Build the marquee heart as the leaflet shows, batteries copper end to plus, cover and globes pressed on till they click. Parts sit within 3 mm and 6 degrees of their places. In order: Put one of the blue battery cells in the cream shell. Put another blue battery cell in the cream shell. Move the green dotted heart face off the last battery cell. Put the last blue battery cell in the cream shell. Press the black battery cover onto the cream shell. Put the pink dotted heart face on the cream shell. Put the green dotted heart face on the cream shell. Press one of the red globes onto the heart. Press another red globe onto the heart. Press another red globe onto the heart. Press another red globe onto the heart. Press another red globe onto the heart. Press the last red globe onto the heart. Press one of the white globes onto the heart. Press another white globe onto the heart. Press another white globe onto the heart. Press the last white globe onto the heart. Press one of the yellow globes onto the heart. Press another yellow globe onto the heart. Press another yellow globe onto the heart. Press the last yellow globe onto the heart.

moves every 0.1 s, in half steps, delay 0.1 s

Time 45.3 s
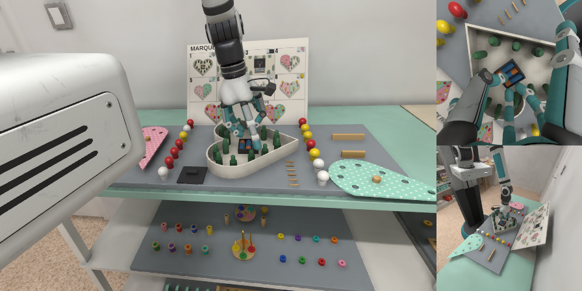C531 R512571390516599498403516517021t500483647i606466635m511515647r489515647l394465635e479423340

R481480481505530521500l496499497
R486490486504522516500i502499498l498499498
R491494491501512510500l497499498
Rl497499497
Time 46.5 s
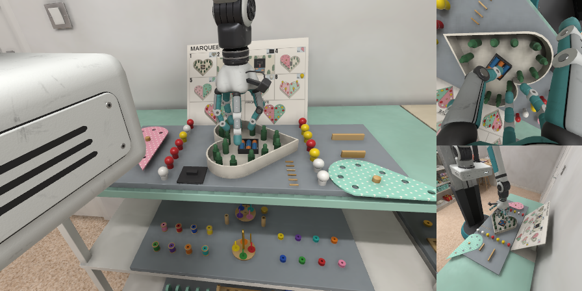C531 R507565386500600500408500538046t500467651i608465633m518525651r482525651l391465633e480418335

Rt500472493
Rl505502502
hold
Rt500498499l501500500
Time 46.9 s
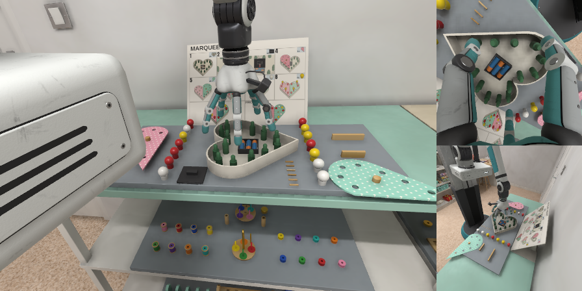C531 R507565386500600500408500538158t500411647i586472646m552571648r448571648l413472647e480418335

Rt500502500r500500499l501500500
R500496498t500509500i496502500m498497500r502497500l504501500
R500492498t500512500i493503500m496494500r504494500l507502500
R502486498t500511500i490503500m494492500r506492500l509503500
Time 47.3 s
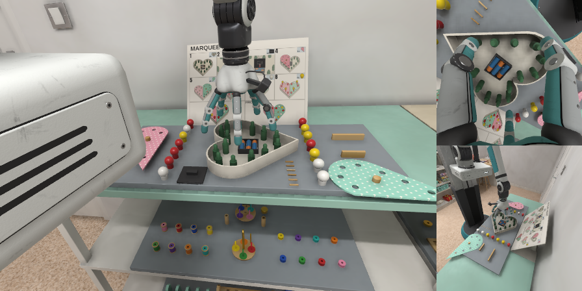C531 R507565386500600500408500538158t500413647i585472647m552572647r448571647l416473647e480418335

R501482496t500508499i490503499m494492499r506492499l510503499
R495484493500506500500t500505499i490503499m494492499r506492499l510503499
R488488490500514500500t500504499i490503499m494492499r506492499l510503499
R484490488500520500500t500504500i490504500m494492500r506492500l510503500
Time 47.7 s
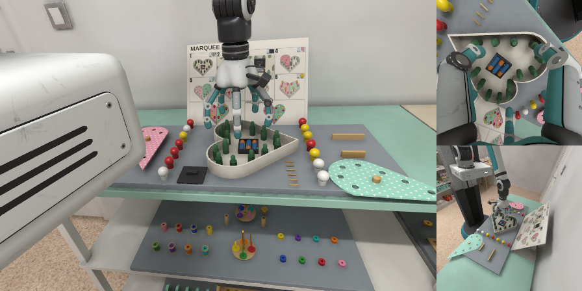C531 R507562386500600500408500539137t500425647i573476647m545563647r455563647l426476647e479416333

R484492486500522500500t500505500i489504500m494491500r506491500l510503500
R481494483500524500500t500507500i489504500m493491500r507491500l511504500
R479496483500524500500t500508500i488504500m493490500r507490500l511504500
R479496483500524502500t500508500i489504500m493490500r507490500l511504500
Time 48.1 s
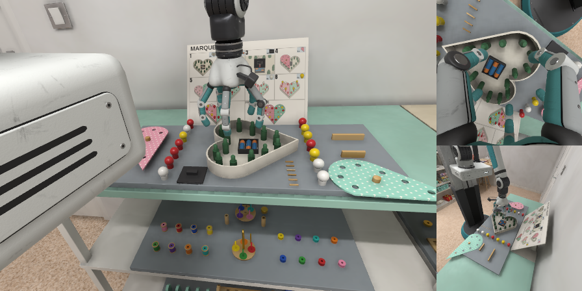C531 R503561383500600500416500554115t500431646i560481646m537552647r463551647l440480646e477414332

R479498483500526502500t500508500i488504500m493490500r507490500l511504500
R479498483500526500500t500508500i489503500m493490500r507490500l512504500
R480498485500526500500t500508500i489503500m493490500r507490500l511503500
R480496485500526500500t500509500i489503500m493490500r507490500l511503500
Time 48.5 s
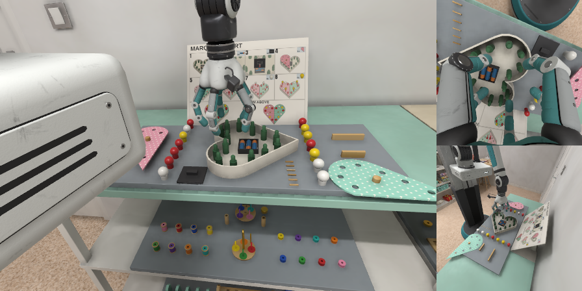C531 R498561380500600500428500569090t500441646i547485646m529540647r471540647l452485646e475412330

R479498483500524500500t500510500i489504500m493490500r507490500l511503500
R479498483500524500500t500511500i489504500m493490500r507490500l511504500
R481498483500526500500t500512500i489504500m493490500r507490500l511504500
R481498483500526500500t500512500i490503500m497496500r503496500l510503500
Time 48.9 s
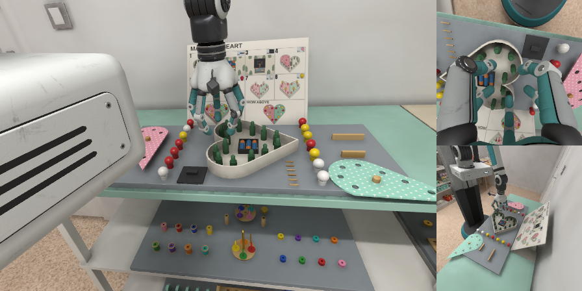C531 R494560377500600500442500581064t500453646i534489646m521529647r479529647l465489647e472410329

R479498483500524500500t500511500i496501500m497496500r503496500l505501500
R480500485500524500500t500511500i496501500m497497500r503497500l504501500
R479500483500526502500t500506500i499500499m499499499r501499499
R481500483502526502500t500501499i494502498m496495498r504495498l506502498
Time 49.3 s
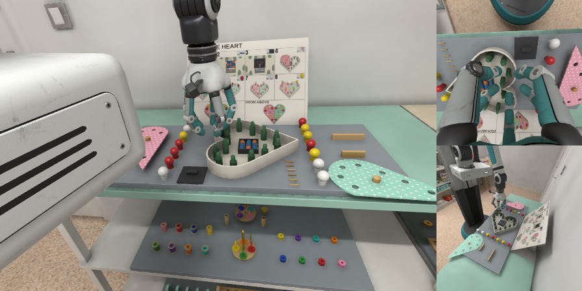C531 R490560374500600500456501590046t500465646i526491646m518524647r483524647l473491647e470409328

R481502483500526500500t500501500i499500500m499499500r501499500l501501500
R479504483500524500500t500504500
R479506483500524500500t500503501
R479508483500526500500
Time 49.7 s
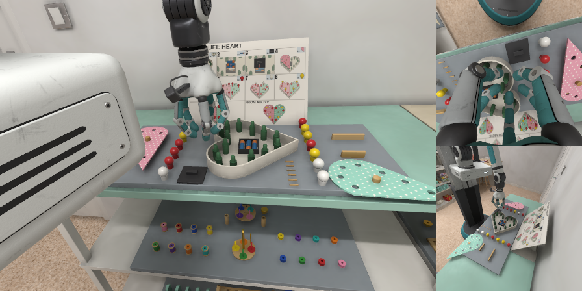C531 R485561371500600500476500597038t500470646i524492646m515521646r485521646l476492646e468408328

R481510483500526500500t500501499i497501498m498496498r502496498l504501498
R482514485500524500500t500502500i501500500m500499500r500499500l500499500
R482518485500524502500r499500500
R482520485500522502500m501502501r499502501l498499501
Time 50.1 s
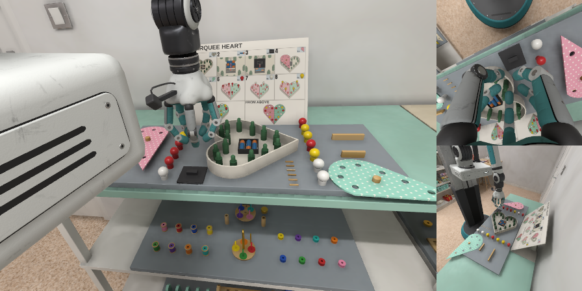C531 R481563368500600500493500600035t500473646i523492646m515520646r486520646l477493646e467408329

R486522486500518500500i501500501
R491522491502514500500
R493522493500510500500
R495520493500506500500
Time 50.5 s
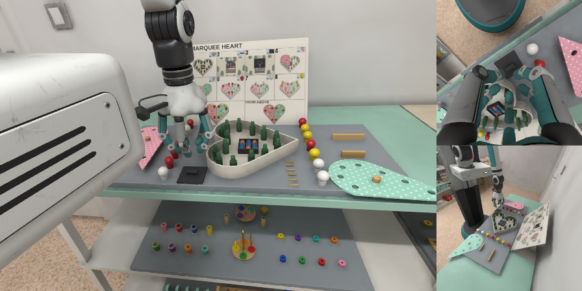C531 R477569366500600500509500600036t500474647i525492647m515521647r485521647l476492646e466411332

R495518495500504500500
R497516496502504500500
R500514498
R501512496
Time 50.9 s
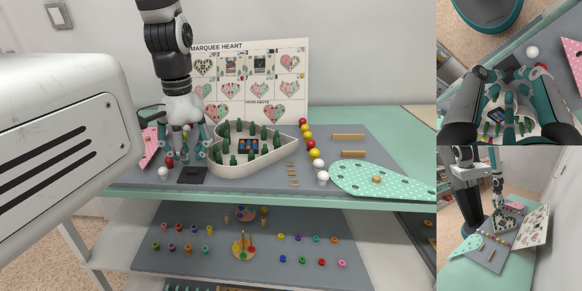C531 R476573365500600500514500599036t500474647i525492647m515521647r485521647l476492646e467413335

R502510498
R500508498
R499508496
hold
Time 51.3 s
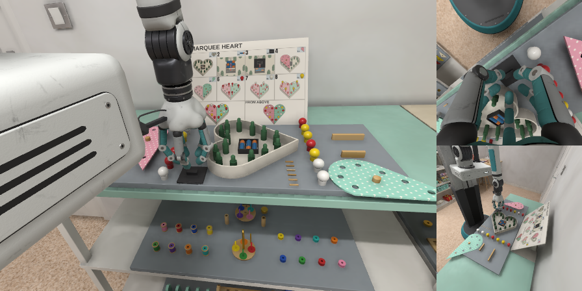C531 R476576365500600500514500599036t500474647i525492647m515521647r485521647l476492646e467415337

R502502498
R502502498
hold
hold
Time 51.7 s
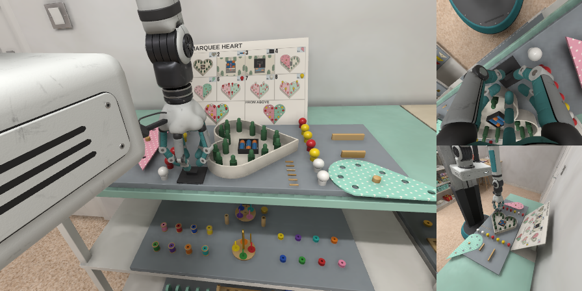C531 R476577365500600500514500599036t500474647i525492647m515521647r485521647l476492646e468416338

R500510498
R500524498
R502528498
R502526498
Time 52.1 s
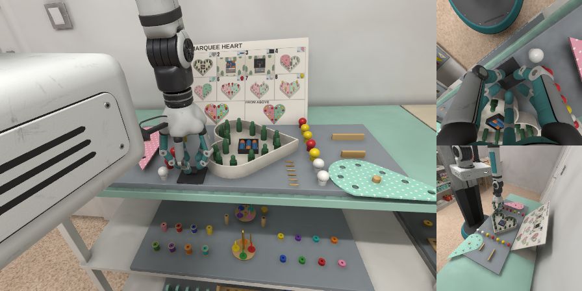C531 R476579365500600500514500599036t500474647i525492647m515521647r485521647l476492646e468418340

R501522496
R500518498500502500500
R502510498
Rr496502501
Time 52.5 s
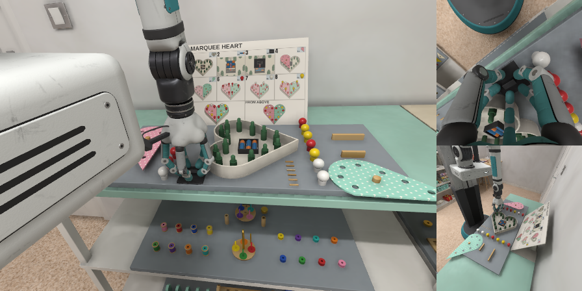C531 R476585365500600500514500599034t500474647i525492647m515521647r488520646l476492646e469423343

hold
Rt500503500i497501500m498497500r499498501l503501500
R502502498t500505500i495501500m497496500r500497501l504502500
Rl505502500
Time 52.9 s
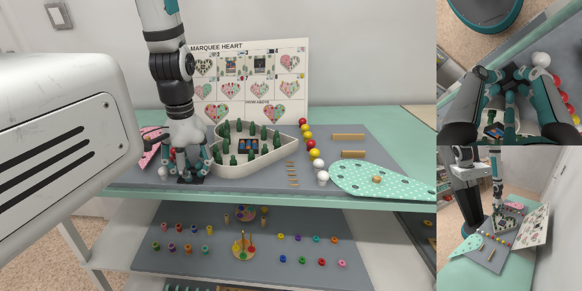C531 R476585365500600500514500599032t500475647i524492647m515520647r488519646l476492647e469423343

Rt500505500i495502500m497496500r502496500l505502500
Rt500505500i495502500m497496500r503496500l500500499
Rt500505500i495502500m497496500r503496500l499500500
Rt500505500i500500499m497495500r503496500
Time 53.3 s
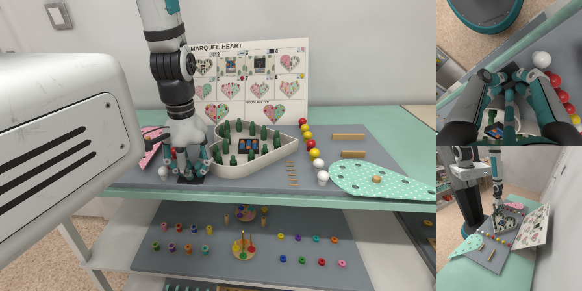C531 R476585365500600500515500599023t500481647i520493647m512517647r489516647l479493647e469423343

Rt500505500i501500500m497495500r502497500
Rt500505500m497495500r500500499
Rt500505500m496496500
R501504494t500505497i492503497m494494496r505493496l508503497
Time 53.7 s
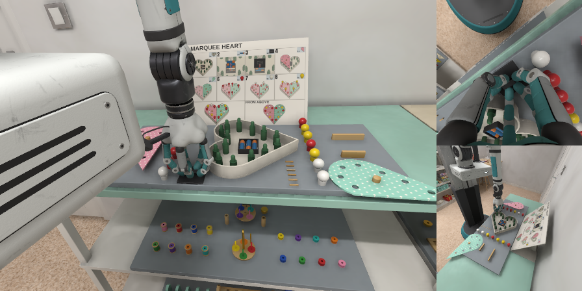C531 R476585365500600500514500599014t500486647i520493647m510512648r491513647l477492647e469423343

Rt500516489i478507486m485481484r514481486l523508486
Rt500525480i467511474m478471470r521471473l535511474
Rt500527479i465511471m478470467r521470470l537511470
Rt500526480m480470469r519471471l536510472
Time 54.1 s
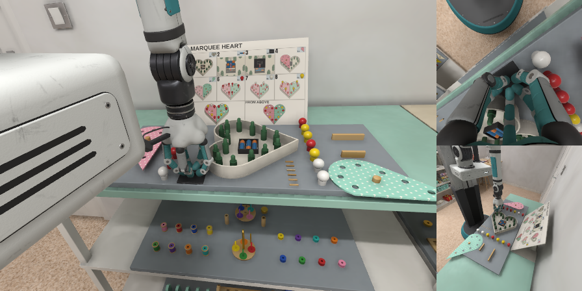C531 R476585365500600500515500599008t500489645i517496645m507510645r494510645l480495645e469423343

R501500496t500525481i466509473m481470470r518471472l536509473
hold
Ri466508473
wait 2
R501470496
R504440497500504500500
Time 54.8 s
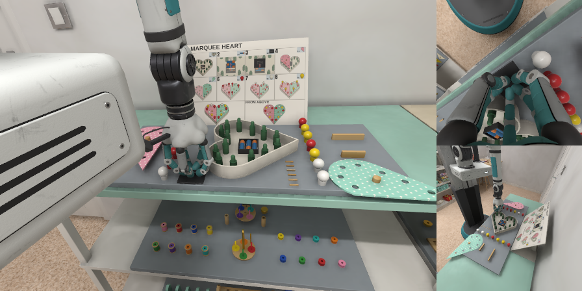C531 R476585365500600500515500599007t500489645i517496645m507510645r494510644l480495645e469423344

R522424511500524500500
R543430528500550500500m482470471r517470472l536508473
R561454545500572500500
R572480552500586500500
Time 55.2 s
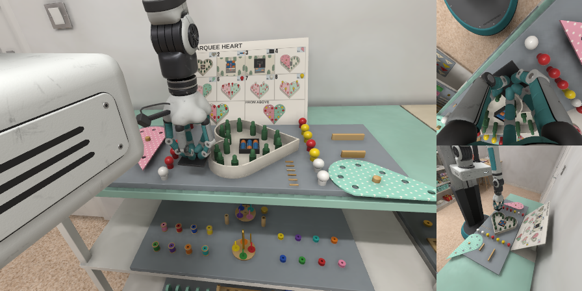C531 R480572368500600500532500595007t500489645i517495645m507510645r495510644l480495645e469413334

R577496553500592500500
R577498553500594500500m482471472r516471473l536508473
R574498552500594500500
R572500550502592500500
